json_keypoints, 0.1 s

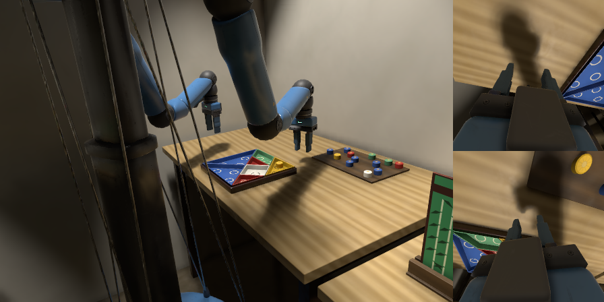R 538 -206 65, 0 1 -100, -9 -100 -1, 35. L 542 219 108, 0 0 -100, -43 -90 0, 60. Base. Camera -586 -640 485, 77 55 -33, 55 -83 -9
{"right": {"points": [538.6, -207.3, 184.6, 540.4, -179.0, 64.8, 535.7, -234.0, 64.5]}, "left": {"points": [541.4, 218.6, 228.4, 524.7, 182.4, 108.3, 558.8, 254.9, 108.4]}, "base": [0.0, 0.0, 0.000]}

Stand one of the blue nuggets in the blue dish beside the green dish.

{"right": {"points": [586.1, -236.6, 182.8, 582.1, -209.1, 62.8, 590.3, -263.7, 62.8]}, "left": {"points": [541.2, 218.5, 228.4, 524.5, 182.3, 108.4, 558.6, 254.9, 108.5]}, "base": [0.1, 0.0, 0.000]}
